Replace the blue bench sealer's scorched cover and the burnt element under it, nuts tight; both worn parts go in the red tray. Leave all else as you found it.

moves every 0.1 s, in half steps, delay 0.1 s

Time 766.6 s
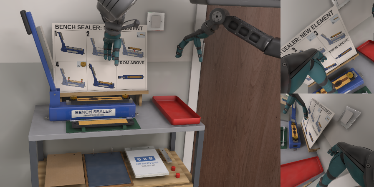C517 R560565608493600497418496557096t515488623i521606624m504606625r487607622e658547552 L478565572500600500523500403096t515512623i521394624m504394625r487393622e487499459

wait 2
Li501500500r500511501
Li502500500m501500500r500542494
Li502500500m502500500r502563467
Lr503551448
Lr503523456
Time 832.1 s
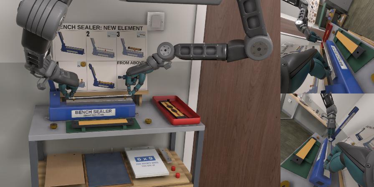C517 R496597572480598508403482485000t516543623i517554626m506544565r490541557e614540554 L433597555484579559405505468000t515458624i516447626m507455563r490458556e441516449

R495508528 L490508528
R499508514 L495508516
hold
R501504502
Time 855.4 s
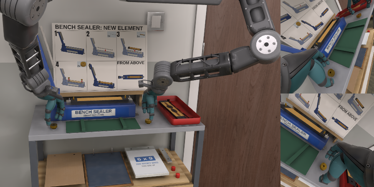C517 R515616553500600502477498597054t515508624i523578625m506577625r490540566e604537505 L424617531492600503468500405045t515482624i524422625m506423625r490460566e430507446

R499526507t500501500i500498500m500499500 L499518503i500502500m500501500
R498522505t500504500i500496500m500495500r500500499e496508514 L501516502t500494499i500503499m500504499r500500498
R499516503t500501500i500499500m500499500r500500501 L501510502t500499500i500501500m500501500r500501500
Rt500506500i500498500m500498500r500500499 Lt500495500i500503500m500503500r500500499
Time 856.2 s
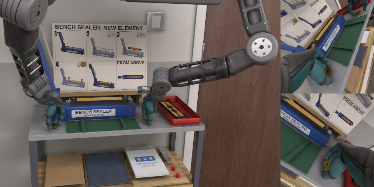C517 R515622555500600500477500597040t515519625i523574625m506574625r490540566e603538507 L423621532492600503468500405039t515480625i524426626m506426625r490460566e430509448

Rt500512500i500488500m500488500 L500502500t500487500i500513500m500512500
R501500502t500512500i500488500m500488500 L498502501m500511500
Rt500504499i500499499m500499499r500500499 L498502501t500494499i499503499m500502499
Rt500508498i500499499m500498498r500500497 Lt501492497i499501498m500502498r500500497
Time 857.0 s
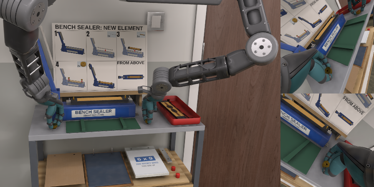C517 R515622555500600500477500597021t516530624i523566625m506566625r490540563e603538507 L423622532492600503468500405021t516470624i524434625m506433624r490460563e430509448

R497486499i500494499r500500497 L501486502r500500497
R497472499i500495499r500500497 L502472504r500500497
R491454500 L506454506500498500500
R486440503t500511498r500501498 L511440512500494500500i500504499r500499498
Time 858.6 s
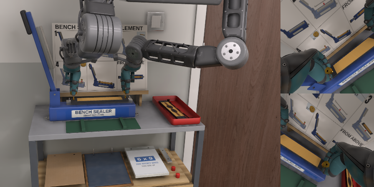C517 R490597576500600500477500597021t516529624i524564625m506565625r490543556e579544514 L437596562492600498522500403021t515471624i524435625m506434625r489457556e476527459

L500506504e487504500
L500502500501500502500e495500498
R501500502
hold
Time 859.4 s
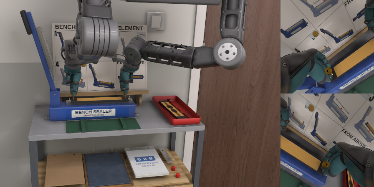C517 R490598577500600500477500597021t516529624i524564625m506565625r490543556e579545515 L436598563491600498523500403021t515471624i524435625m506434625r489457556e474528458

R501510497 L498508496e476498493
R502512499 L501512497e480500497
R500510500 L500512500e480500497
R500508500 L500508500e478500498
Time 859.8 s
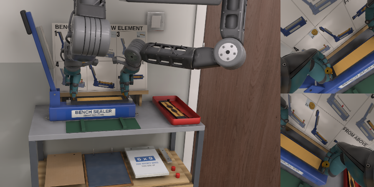C517 R490600577500600500477500597021t516529624i524564625m506565625r490543556e580545515 L436600563492600498523500403021t515470624i524435625m506434625r489457556e469527457

R500506500 L500504500e480498497
L500504500
hold
hold
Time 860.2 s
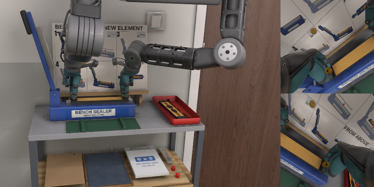C517 R490601577500600500477499597021t516529624i524565625m506565625r490543556e580545515 L437601563492600498523500403021t515470624i524435625m506434625r489457556e467527457

hold
R500498500t500505499i499497499m500497499 L500496500t500495499i499502500m500503499e490500498
R498496501t500501500i500500501m500499500 Lt499500500i500501500m500501500e485498497
Rt500498500i500502500m500502500 L498496501t500502500i500498500m500498500
Rt500496500i500504500m500504500 Lt500504500i500496500m500496500
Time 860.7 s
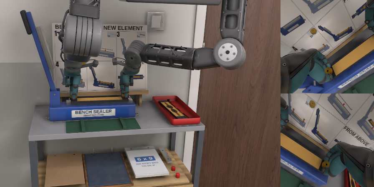C517 R490601577500600500477500597023t516528625i524566626m506566625r490543556e579545515 L437601563492600498523500403022t515472624i524434626m506434626r489457556e465527456

R500498500t500496500i500504500m500504500 Lt500504500i500496500m500496500
R499498503i500503500 L500500504
R496500518r500498504e498508526 L497500520t500502500r500502504e477512512
R488500533i500501500r500497506e494514548 L488500533i500499500r500501505e454520520
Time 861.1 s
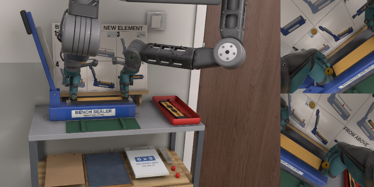C517 R490600577500600500477500597031t516524625i524569626m506570625r490543556e579545517 L436600563492600498523500403030t515475624i524430626m506429626r489457556e463528457

R469500526i500501500r500498506e480510543 L468498524r501501505e436510512
R456498503t500506499r500500505e473506535 L455498501r501501505e441492495
R471498463t501511499e496502514 L469498462501500502500t499489499
R509500436e526498486 L507500437t500492499
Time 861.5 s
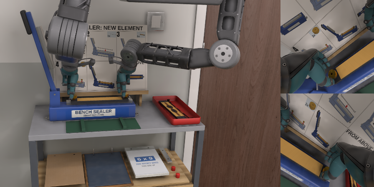C517 R483600580500600501477499597034t515521625i524570626m506570625r490540563e576547524 L430600566491600498523500403035t515479625i524430626m506429626r490459563e453527456

R564504450t500501500r500500501e563496478 L564504450t500499500r500500501e523466463
R587502501t500499500r500500501 L587502501r500500502e518496495
R570506553 L571504553i501510499e501532531
R525508564m498489497 L528506565i500510498m501503499r500500501
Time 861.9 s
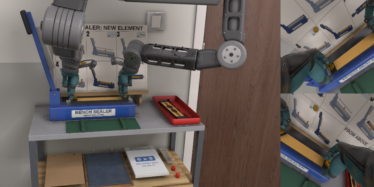C517 R493600575499600501476499597036t515524624i525575626m507574626r490541565e588546523 L440600561491600499524501403035t515476624i524426626m505425626r490460565e457525454

R448502542m499498499 L447502540i500502499
R403494502r500500501 L402494500
R435498446m500502501 L435498446i500498501
R477496424t516508501 L475500425t489496500
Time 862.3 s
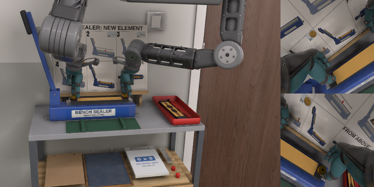C517 R487601579501600500476500597040t505515624i524571626m506570625r490541566e578547524 L434601565493600498524499403038t527483625i524430625m506429625r490460566e447525455

R546498459t506505500e557494474 L545500458t493496499
R595504504t501501500e580496498 L595504504t498499500e563508498
R575506555t499500500 L577504554i501505499e530538534
R526508565m498489498 L529506566i501511499
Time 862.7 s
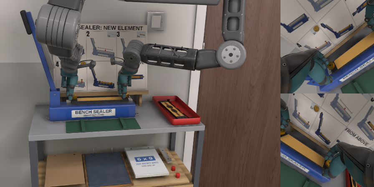C517 R493600575499600501476499597037t516523624i525575626m507575626r490541566e588546523 L439600561491600499524501403036t515477625i524425626m506425626r490460566e455525454

R448502539m500497499 L447502540i500502500
R405496501m501500500 L405496501
R435498446 L437498445i500499500
R475496425t515508501m500501500 L475500423t489495499
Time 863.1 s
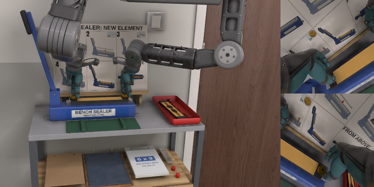C517 R487601579501600500476500597040t505515624i524571626m506570625r490541566e578547525 L434601566493600498524499403039t526484625i524430626m506429625r490460566e447525455

R547498457t506505500e555496475 L545498458t494495499
R595502504t501501500e582498497 L595504504t498499500e558508498
R575506555t499500500 L578504556t499500500
R527508567m498489498 L531506567i501511499
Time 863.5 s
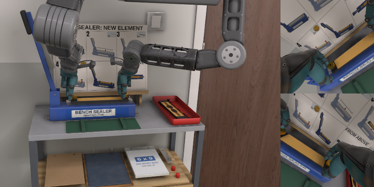C517 R492600575499600501476499597037t516523625i525575626m507575626r490541566e588547523 L439600561491600499524501403037t515477625i523425626m505425626r490460566e454525454

R449504541m500497500 L448502539i500503500
R405496501m500499500 L402496500i500501500
R437496445m500501500 L435498446i500499500
R477494424t515509501e504494469 L475498425t489495500
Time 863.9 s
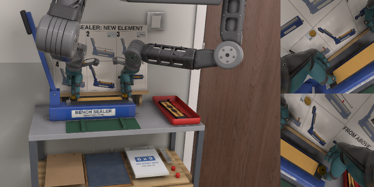C517 R487602579501600500476500597040t505515624i524571626m506570625r490541566e578547525 L434601566493600498524499403039t526484625i524430626m506429625r490460566e446525455

R546498459e556494477 L548498458t493495499
R594504506t501501500e580496496 L595504504t498498500
R575506555m498495499 L577504554t499499500
R528510565t499499500m498490498 L530506568i501511499
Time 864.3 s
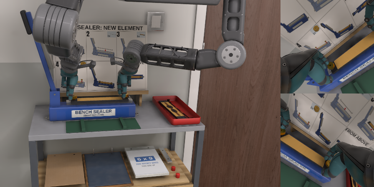C517 R493600575499600501476498597035t516524625i525573626m507574626r490541566e588547524 L439600561491600499524501403036t514477624i523425626m505425626r490460566e456525454

R448506539m500498500 L448502539i500503500
R403496502 L404496499i500501500
R435496446m500501500 L437500445i500499500
R478494425t515509500e505494470 L475500425t489496500
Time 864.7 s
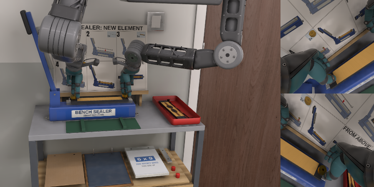C517 R487602579501600500476500597041t506515624i524571626m507570626r490541566e578547525 L434601565493600498524499403038t527483625i524430626m506429625r490460566e447525455

R547498457e557496476 L548498458t493495499
R595504504t501502500e581496495 L595502504t498499500e561508499
R575508555t499500500 L577504554e530538534
R534510568m497490498 L537506569i501511499e495550555
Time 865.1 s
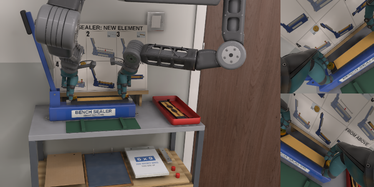C517 R492600575498600501476498597035t516524624i525573626m507575626r490541566e589547524 L439600561491600499524501403036t515477625i523425626m505425626r490460566e455525454

R495506550t499499500m499497500 L493502551i500503500
R485496526m500499500 Li500500499
Rm501501500 Li500499500
L505502497
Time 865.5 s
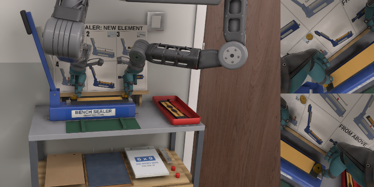C517 R494601583500600500477500597032t515523624i524571626m506570625r490541566e587547528 L441601569491600498523500403032t515477625i524430625m506429625r490460566e453530459

R491500500 L492498502
R454500491 L452498492
R422500474 L420500473
R434498445 L433500443
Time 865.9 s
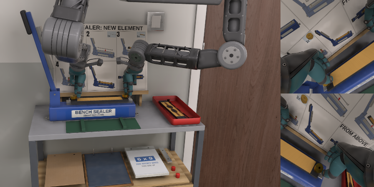C517 R491602582501600501477500597034t506522624i524571626m507571625r490541566e580548528 L438601568493600499523500403033t523477625i524430626m506429625r490460566e447527458

R471494425t515505501 L471500425t490498500
R544498456t508506500e555496475 L544500456t492495499
R595502504t501502500e582496497 L595502504t498499499
R574504558e551502523 L578502556
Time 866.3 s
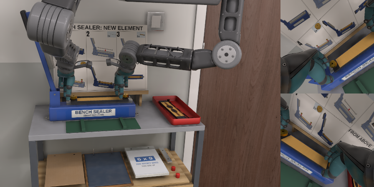C517 R490600573498600501476499597037t517523624i524571626m509580627r490541566e586547523 L436600559490600499524501403038t515477625i523420627m506428626r490460566e454523452

R530508568m497489498 L532506569i501512499
R449506541m499497500 L448502539i500503499
R402496500 L402496500i500500499
R435496446t504502500m500501500 L435498446t497499500i500499500
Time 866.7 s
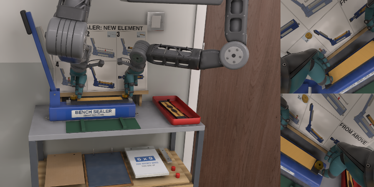C517 R490602582501600501477500597037t504518624i524571626m506570625r490541566e580548528 L437601568493600498524500403035t524480624i524431625m506429625r490460566e449528458

R478494425t516508501 L475500423t489495500
R548498458t506505500e557494476 L547498457t493495499
R595504504t501501500e582496497 L595504504t498498500e563508498
R575506555t499500500e550502521 L578504556e530540534
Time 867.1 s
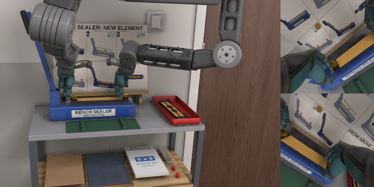C517 R487600572498600501476499597036t516523625i524571626m509578626r490541566e587547524 L434600558490599498524501403037t515477624i521421626m506429625r490460566e454523452

R527512567m498493500e497508536 L531506567i501511499e488550554
R451510540m499498500 L448500539t501500500i500502500
R405496501 L405494501
R435496446 L435500446
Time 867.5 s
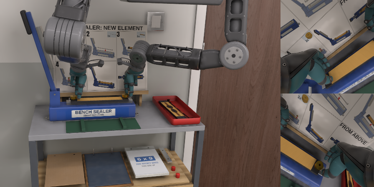C517 R490602582501600501477500597037t505518624i524570625m506570625r490541566e580548528 L437601568492600498523500403035t524480625i523430626m506429625r490460566e448527458

R476494426t514509500 L474500426t489496500
R548500458 L546498459t493495499
R597504503t501501500e582496497 L595502504t498499500e560508497
R577506554e552502524 L577504554
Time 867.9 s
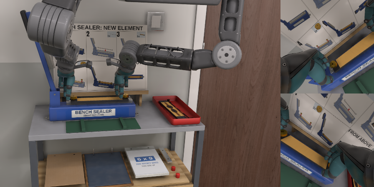C517 R487600572498600501476499597035t516524624i524570625m508578626r490541566e587547524 L434600558490599498524501403037t515477624i521421627m506429625r490460566e453523452

R527512567t499499500m498493499e498506539 L531506567i501511498
R449510541t499500500m500498500 L448502539i501502499
R403496502m501500500 L404496499
R435496446 L435498446
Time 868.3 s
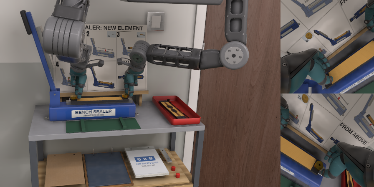C517 R490602583501600501477500597037t504518624i524571625m506570625r490541566e580548529 L437601568493600498524500403035t524480625i524431625m506429625r490460566e447527458

R477494424t516508501 L474500426t489495500
R547498457 L545498458t493495499
R595504504t501501500e582496497 L595504504t498499499
R575506555 L578504553t499500500i501504500
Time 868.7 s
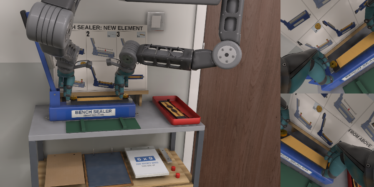C517 R487600572498600501476499597036t516523624i524571625m510578626r490541566e587547524 L434600558490599499524501403036t515477625i522422626m506429625r490460566e453522452

R527512567m497492499 L529510566i501508500
R449508541m499498500 L447502540i500502500
R403496502 L404496499
R435496446m500501500 L437498445i500499500
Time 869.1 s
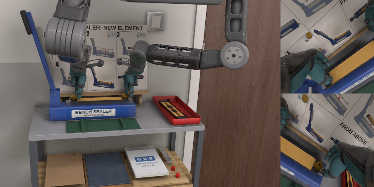C517 R489602582502600501477500597037t500518623i524571625m506570625r490541566e580548529 L436601568493600498524500403035t529480625i524431625m506429625r490460566e448528458

R475494420t517506501e502496470 L475500423t489497500
R541496453t510507500 L539498454t489495499
R594502506t502502500 L594502506t497498499e560508497
R577506559t499500500 L579502555e530538534
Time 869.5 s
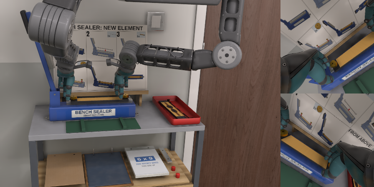C517 R486600571497600500475499597035t517524624i524571625m510576626r490541566e587547525 L433601557489599498524500403034t515477625i520426626m506430625r490460566e454523452

R541512576m496492499 L552504581t501500500i505506499
R462510543 L463506540
R402496496m500499500 L401496497
R432496446 L432498446
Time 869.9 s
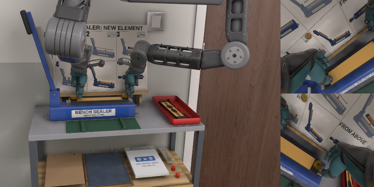C517 R490602583501600501477500597035t505520624i524570625m506570625r490541566e581548529 L437601568492600498524500403034t525479625i524430625m506429625r490460566e448527458

R475496420t518503502m500501500e502494470 L475498425
R542500455t512506500e554496478 L542498455t491495499
R594502506t502502500e580496496 L593502504t498499500i500499500
R579506558t499500500m498497499e549500519 L578506553i501503500
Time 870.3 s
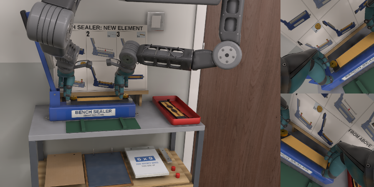C517 R486600571497600500475499597035t517523624i524570625m510576626r490541566e587547525 L434600558490599499524501403034t514477624i522426625m506430625r490460566e454522451

R545512576m496492499e507504535 L541512571t501500500i502505500
R500510555 L494504553i501501500
Rm500499500 L484494525
Li500499500
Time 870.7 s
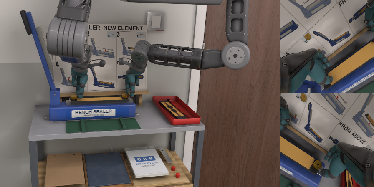C517 R494601584499600501477499597032t515523624i524571625m506570625r490541566e588548530 L440601570491600498523500403032t515477624i524430625m506429625r490460566e454530459

Rm501501500
hold
hold
R500500500 L499500498
